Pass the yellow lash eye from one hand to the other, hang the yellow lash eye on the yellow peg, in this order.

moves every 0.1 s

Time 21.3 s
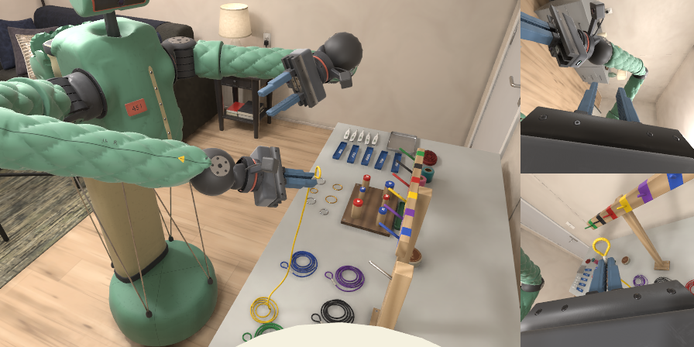C536 R530617410591533526508547412004e359556377 L502582428423527443462408508035e559615575

R540510494490513507500e544530490
R539510492491513508500e548522496
R538509493490513508500e553508504
R537509495490513507500 L500498503
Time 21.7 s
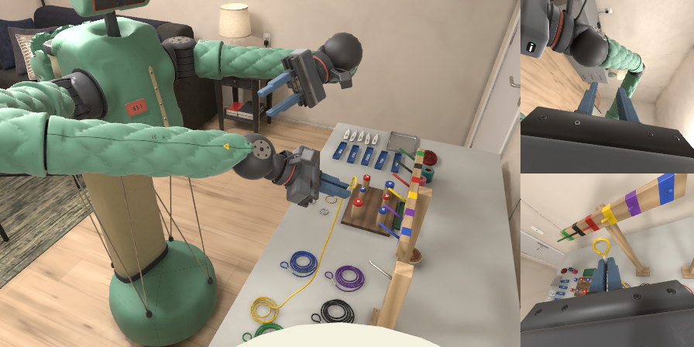C536 R547622406589546503486533407004e376564375 L502582427423527443462408508035e559615575

R533507497491511506500
R524505498494508505500 L499498503
R513501499496506503500
R504499499
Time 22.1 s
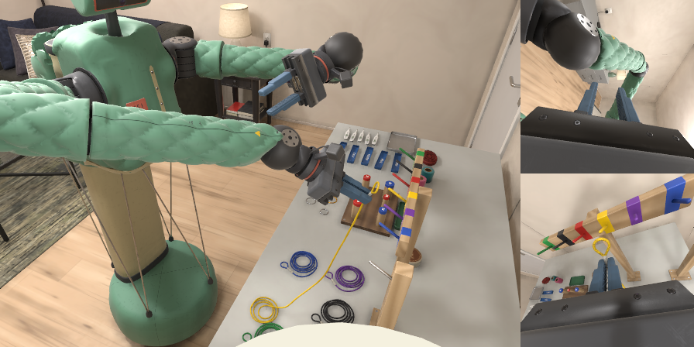C536 R557625405585551490474524407004e390561380 L502582428423527443462408508035e559615575

hold
hold
R499499501
R500499502
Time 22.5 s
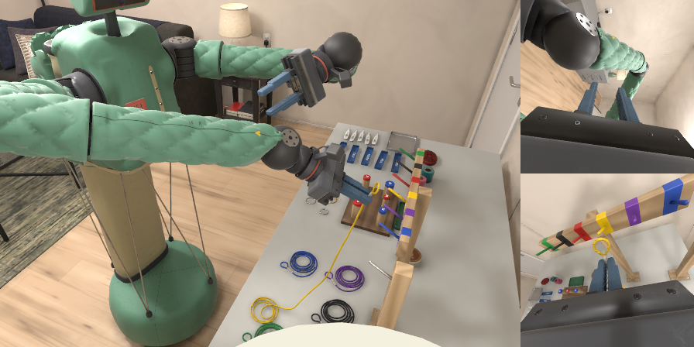C536 R556625404585551490474524407004e391561380 L502582428423527443462408508035e559615575

hold
R500499502
R500499502
hold
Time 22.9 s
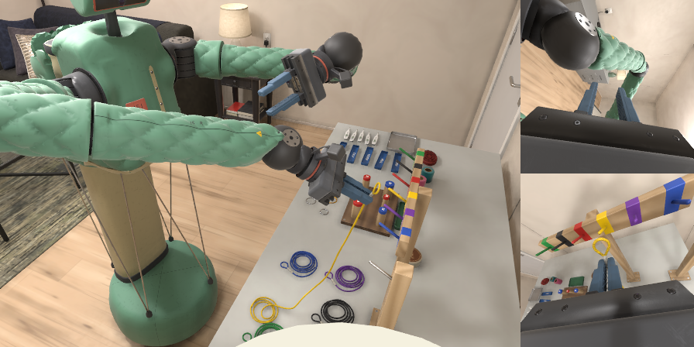C536 R557625405585551490474524407004e391561380 L502582428423527443462408508035e559615575

hold
hold
hold
hold
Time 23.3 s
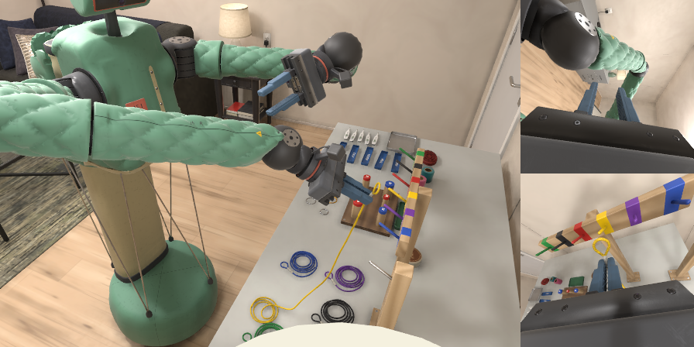C536 R557625405585551490474524407004e391561380 L502582428423527443462408508035e559615575

hold
hold
hold
hold
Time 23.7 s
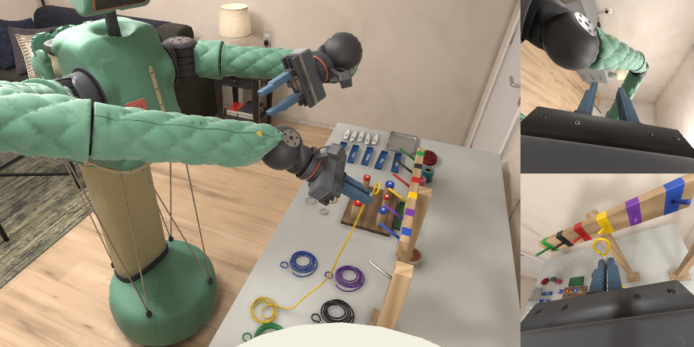C536 R557625405585551490474524407004e391561380 L502582428423527443462408508035e559615575

hold
hold
hold
hold
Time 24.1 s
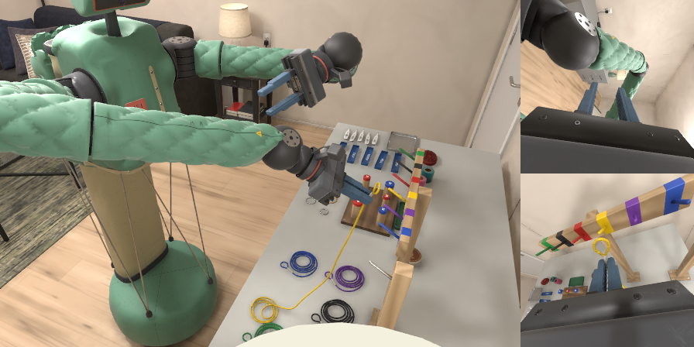C536 R557625405585551490474524407004e391561380 L502582428423527443462408508035e559615575

hold
hold
hold
hold
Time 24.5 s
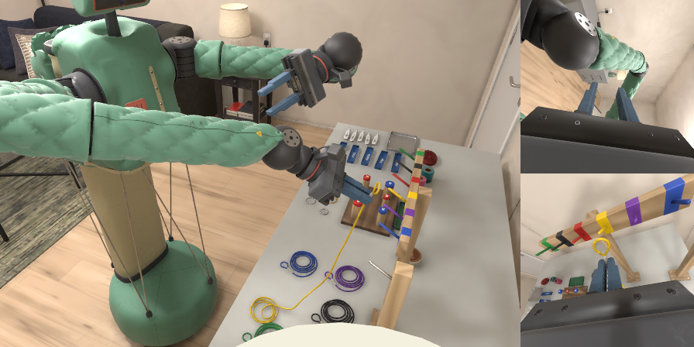C536 R557625405585551490474524407004e391561380 L502582428423527443462408508035e559615575

hold
R500498502
R504496501e513502504
R509493499e517500506
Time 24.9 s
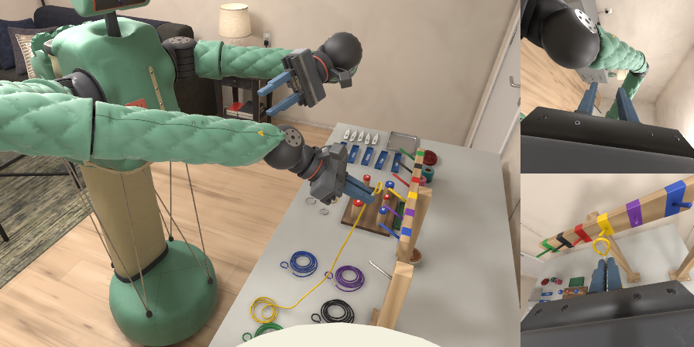C536 R558624404585551490474524407004e392561380 L502582428423527443462408508035e559615575

R512496498e520501506
R513500498e522503506 L500498502
R512504497e521506505
R510505497e520509503
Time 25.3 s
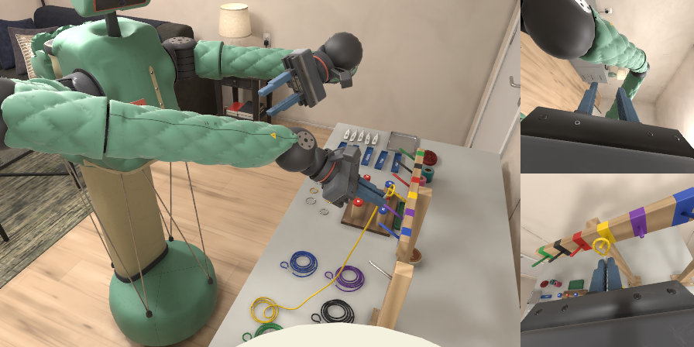C536 R563625403585551490474524407004e397560382 L502582428423527443462408508035e559615575

R507506498e518509502
R506507498e517511501
R506506498e516513501
R505505499e515514500
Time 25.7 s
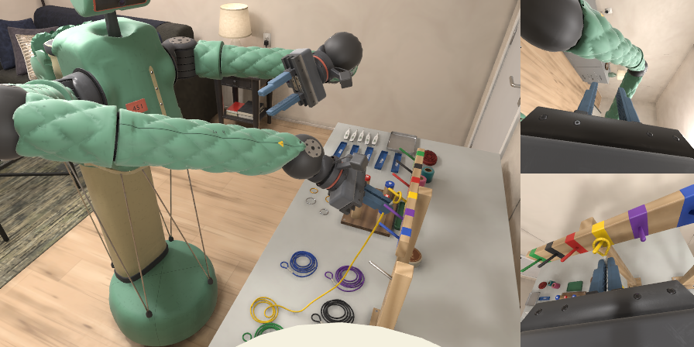C536 R567628401585551490474524407004e400563382 L502582428423527443462408508035e559615575

R502503500e511510500
Re510504502
hold
hold
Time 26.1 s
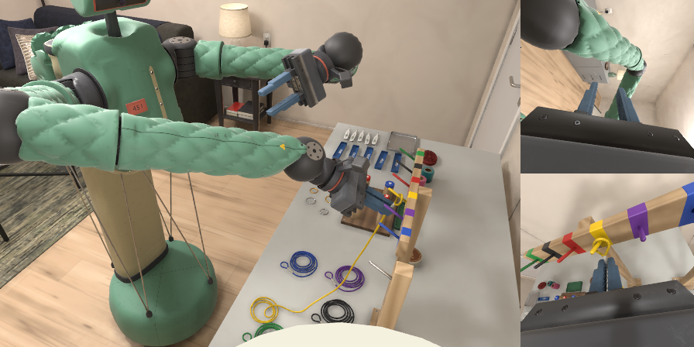C536 R568629401585551490474524407004e400565381 L502582428423527443462408508035e559615575

hold
hold
hold
hold
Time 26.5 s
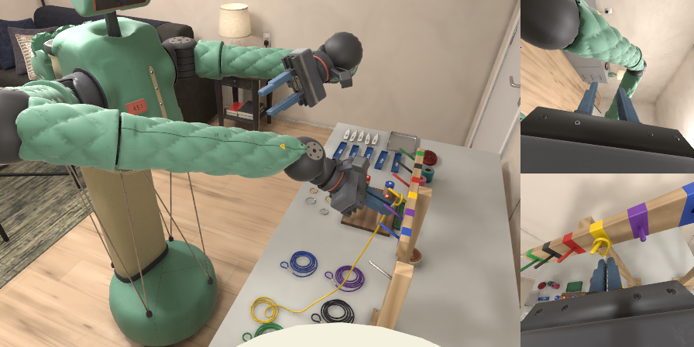C536 R568629401585551490474524407004e400565381 L502582428423527443462408508035e559615575

hold
hold
R499498501500500500524
hold
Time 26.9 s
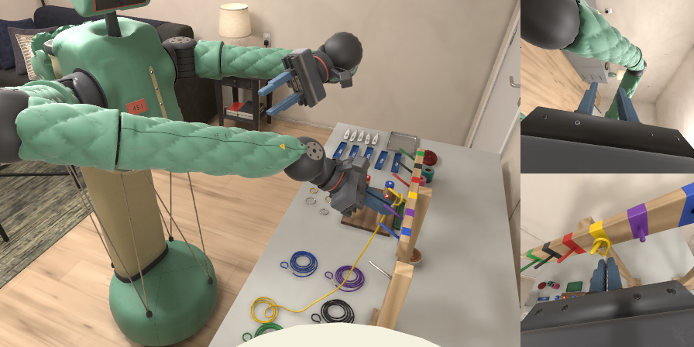C536 R568629400585551490474525407004e400565381 L502582428423527443462408508035e559615575

hold
hold
hold
hold
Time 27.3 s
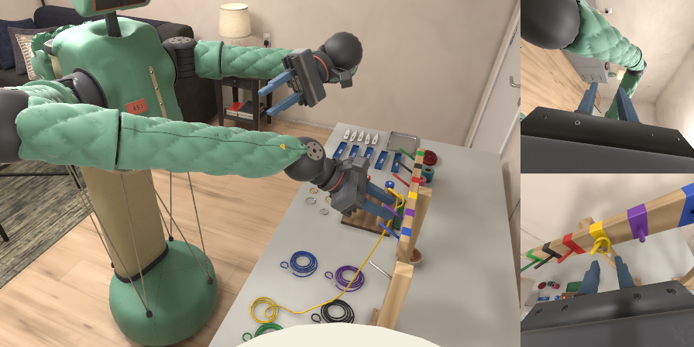C536 R568629400585551490474525407028e400565381 L502582428423527443462408508035e559615575

R497498503
R491496504
R483493506e496501498
R473490509e487501495
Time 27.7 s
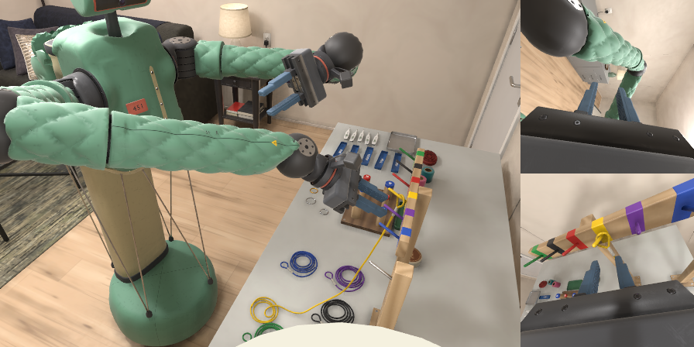C536 R563627402585551490474524407028e397564380 L502582428423527443462408508035e559615575

R465490512e480501493
R458490515e473500492
R459490515e475500494
R467493512e482500496
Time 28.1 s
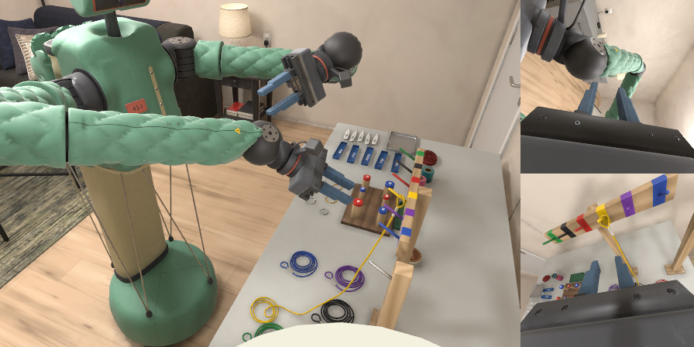C536 R545623407586551490474525407028e382564376 L502582428423527443462408508035e559615575

R480496509e493501498
R492498506e502501500
Re507501501
hold
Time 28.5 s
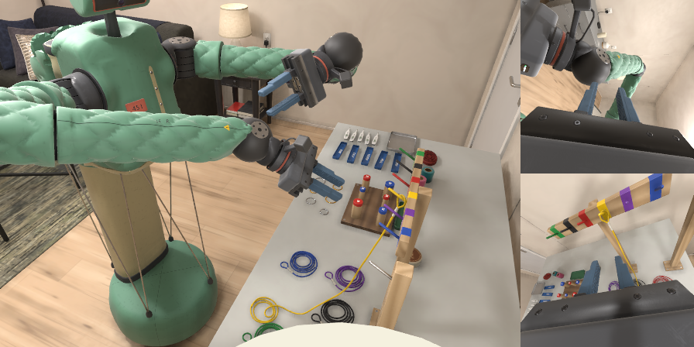C536 R542623409585551490474525407028e378563376 L502582428423527443462408508035e559615575

hold
hold
hold
R498497502
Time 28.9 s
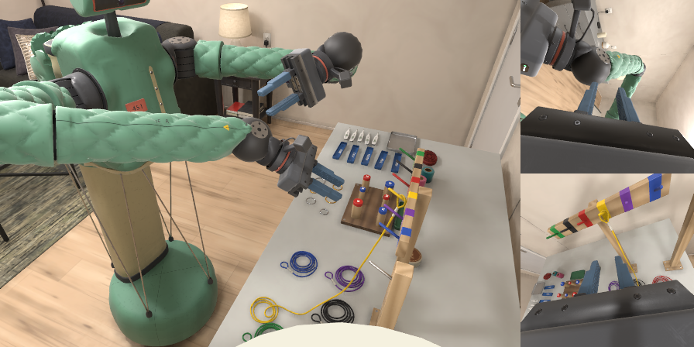C536 R542623409585551490474525407028e378563376 L502582428423527443462408508035e559615575

hold
hold
hold
hold
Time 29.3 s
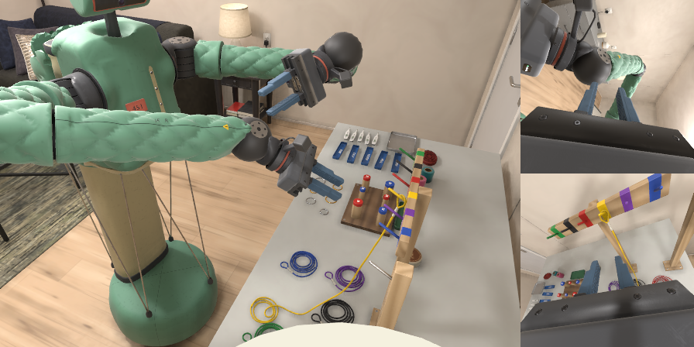C536 R542623409585551490474525407028e378563376 L502582428423527443462408508035e559615575

hold
hold
hold
hold
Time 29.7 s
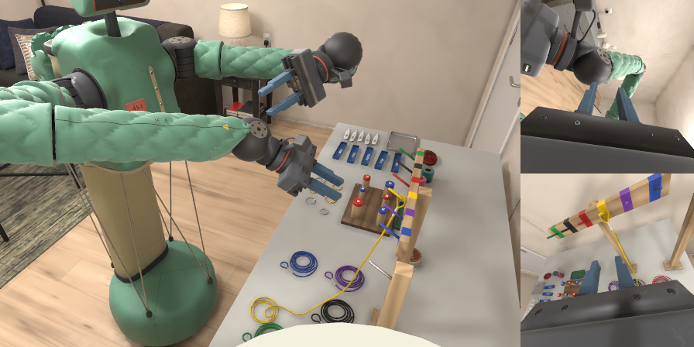C536 R542623409585551490474525407028e378563376 L502582428423527443462408508035e559615575

done
